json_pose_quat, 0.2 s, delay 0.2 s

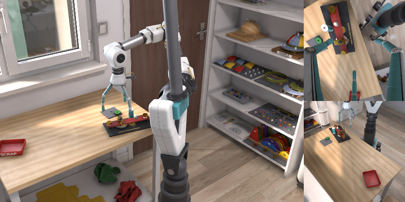R 394 -177 960, 0 0 -100, -14 99 0, 155, tips 0 -84 200, 73 42 200, -73 42 200. Base. Camera -387 1154 1854, 36 -80 -49, -91 -41 1
{"arm": {"position": [0.394, -0.177, 0.960], "rotation": [0.002, 0.072, -0.997, -0.002], "gripper": 0.155, "thumb": [0.000, -0.084, 0.200], "index": [0.073, 0.042, 0.200], "middle": [-0.073, 0.042, 0.200]}, "base": [0.000, 0.000, 0.000]}

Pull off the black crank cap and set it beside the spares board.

{"arm": {"position": [0.411, -0.206, 0.929], "rotation": [-0.002, 0.225, -0.974, -0.002], "gripper": 0.122, "thumb": [0.000, -0.065, 0.200], "index": [0.057, 0.033, 0.200], "middle": [-0.057, 0.033, 0.200]}}
